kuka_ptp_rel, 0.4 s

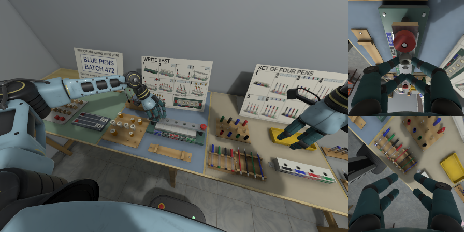R joints 141 68 -124 119 112 -94 87, 391 -278 258, 0 0 -100, 76 -65 0, 30, tips 19 -23 131, 19 23 131, -19 24 131, -19 -23 131. L joints 94 60 -104 99 -64 61 30, 480 182 110, -1 -50 -87, 100 0 -1, 19, tips 19 16 131, 19 -19 131, -19 -6 128, -19 6 127. Torso joints 654. Base. Head 15 50. Camera 128 20 568, 62 17 -77, 26 -97 0

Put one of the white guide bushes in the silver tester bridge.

R: GRIP(30.2)
L: PTP_REL {A1 -0.08, A2 -0.24, A3 0.11, A4 -0.48, A5 0.54, A6 0.47, A7 -0.14}
L: GRIP(20.5)
L: SET_thumb({thumb_x 0.0, thumb_y 13.2, thumb_z 4.6})
L: SET_index({index_x 0.0, index_y -20.9, index_z 7.0})
L: SET_middle({middle_x 0.0, middle_y -8.4, middle_z 3.6})
L: SET_ring({ring_x 0.0, ring_y 7.5, ring_z 3.1})
